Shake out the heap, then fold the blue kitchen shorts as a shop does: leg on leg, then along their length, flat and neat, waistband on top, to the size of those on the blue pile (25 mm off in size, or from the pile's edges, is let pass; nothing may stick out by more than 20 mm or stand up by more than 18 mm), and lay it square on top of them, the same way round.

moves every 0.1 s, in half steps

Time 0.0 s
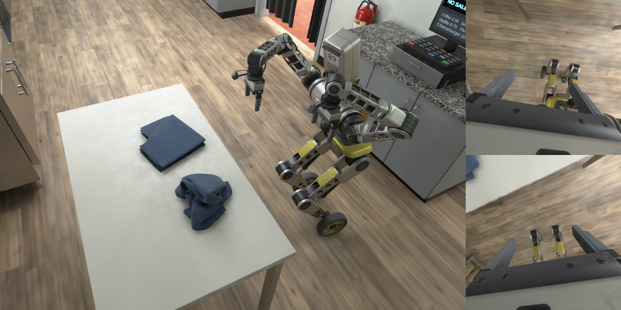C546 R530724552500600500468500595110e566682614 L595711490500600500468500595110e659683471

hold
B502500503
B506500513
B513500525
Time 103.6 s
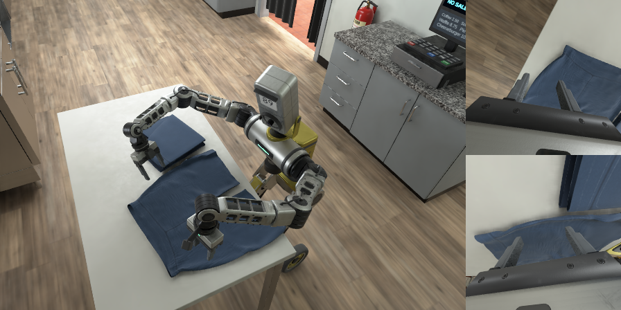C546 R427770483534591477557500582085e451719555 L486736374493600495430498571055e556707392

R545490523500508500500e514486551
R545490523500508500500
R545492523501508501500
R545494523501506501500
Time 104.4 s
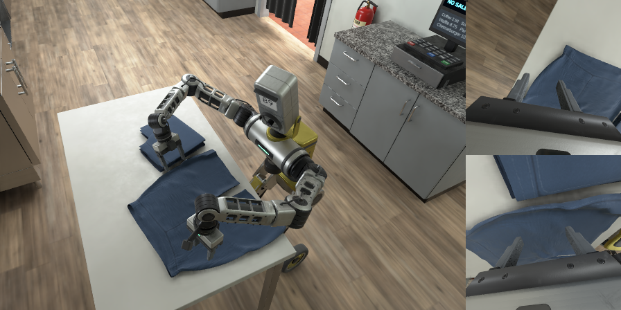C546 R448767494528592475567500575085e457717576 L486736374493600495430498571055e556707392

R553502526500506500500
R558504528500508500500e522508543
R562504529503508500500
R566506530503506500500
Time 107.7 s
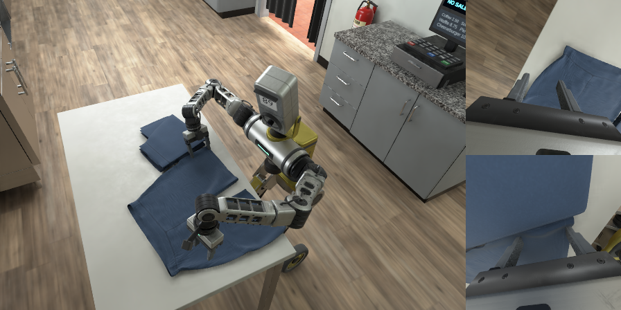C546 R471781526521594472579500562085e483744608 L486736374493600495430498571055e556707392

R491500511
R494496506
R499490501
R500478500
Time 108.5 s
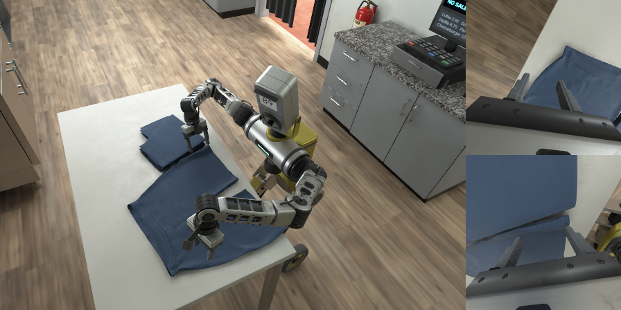C546 R470773527521594473579500562085e482742607 L486736374493600495430499571055e556707392

R500486497
R500492500
hold
hold
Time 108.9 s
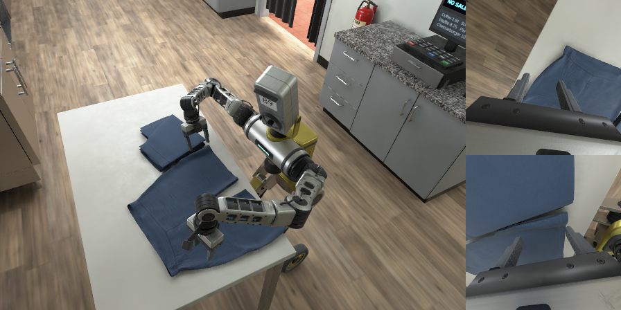C546 R470771527521594473579500562085e481741607 L486736374493600495430499571055e556707392

hold
B500500505
B500500518
B500500533
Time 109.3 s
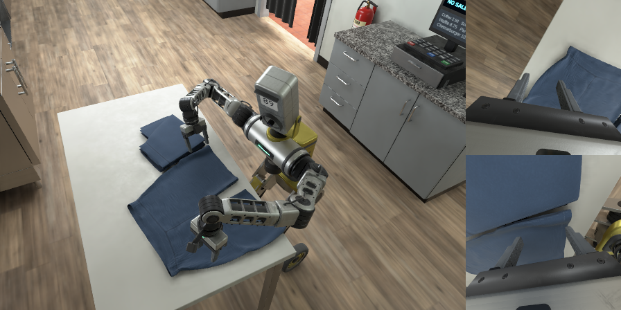C546 R470771524522594473576500564085e479741605 L491736371493600494427499569055e558707392

R500500497 L503500497 B500500538
B500500530
hold
R500502503 L497500503 B500500502
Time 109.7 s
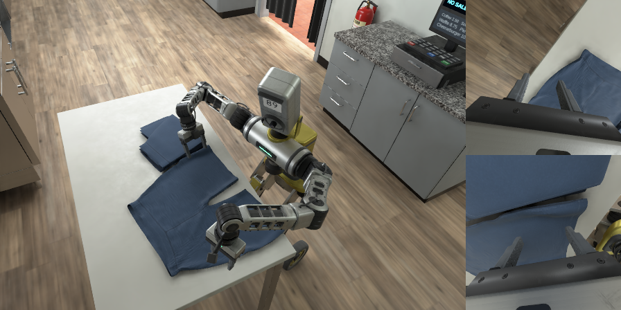C546 R469771516524594475572500570085e470741597 L501736366493600494423498563055e569707392

B500500500
R500500500 B500500503
B500500506
B500500507
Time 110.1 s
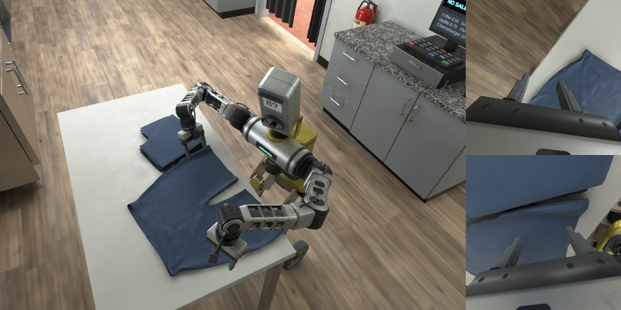C546 R469771516524594475571500571085e470741597 L503736365493600494422499562055e569707392

B500500508
B500500509
B500500511
B500500512
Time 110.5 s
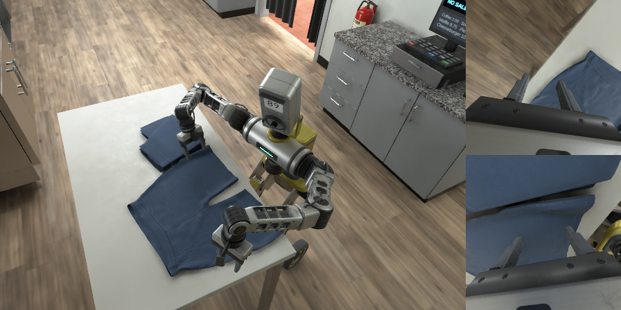C546 R468771513525594476569500572085e468741594 L506736364493600494420499560055e573707392

B500500513
B500500514
B500500515
B500500516
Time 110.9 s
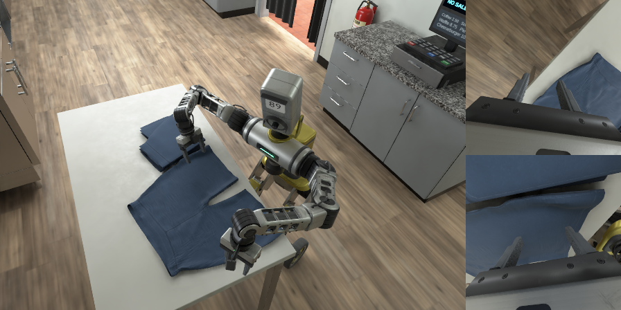C546 R468771508526594477565500576085e464741590 L513736361494600493417498556055e577707393

B500500516
B500500516
B500500517
B500500517
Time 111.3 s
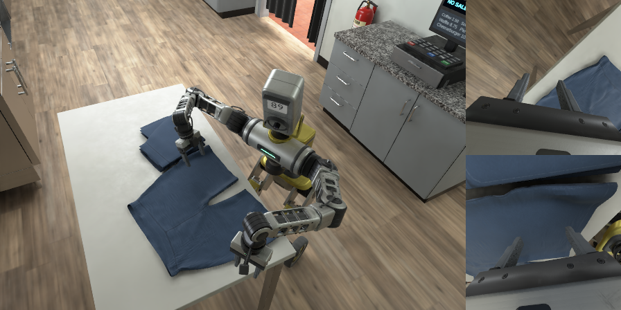C546 R468771503527594479561500579085e460741584 L521736359494600493415498552055e583707394

B500500517
B500500517
B500500517
B500500517
